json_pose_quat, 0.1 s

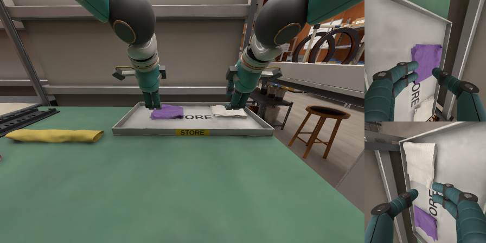R 618 -159 92, 67 0 -74, -74 0 -67, 25, tips 0 -21 145, 12 20 147, -12 20 146. L 616 83 94, 67 3 -74, 74 3 67, 24, tips 0 21 146, 12 -20 147, -12 -20 147. Base. Head 0 26. Camera 200 -1 211, 90 0 -44, 0 -100 0
{"right": {"position": [0.618, -0.159, 0.092], "rotation": [0.253, -0.662, 0.659, -0.252], "gripper": 0.025, "thumb": [0.000, -0.021, 0.145], "index": [0.012, 0.020, 0.147], "middle": [-0.012, 0.020, 0.146]}, "left": {"position": [0.616, 0.083, 0.094], "rotation": [0.249, 0.645, 0.674, 0.259], "gripper": 0.024, "thumb": [0.000, 0.021, 0.146], "index": [0.012, -0.020, 0.147], "middle": [-0.012, -0.020, 0.147]}, "base": [0.000, 0.000, 0.000], "head": [-0.002, 0.451]}

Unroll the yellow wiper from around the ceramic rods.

{"right": {"position": [0.618, -0.158, 0.092], "rotation": [0.253, -0.662, 0.659, -0.253], "thumb": [0.000, -0.022, 0.145], "index": [0.012, 0.021, 0.147], "middle": [-0.012, 0.021, 0.146]}, "left": {"position": [0.616, 0.084, 0.094], "rotation": [0.250, 0.644, 0.674, 0.260], "thumb": [0.000, 0.022, 0.146], "middle": [-0.012, -0.021, 0.146]}, "base": [0.000, 0.020, 0.000]}
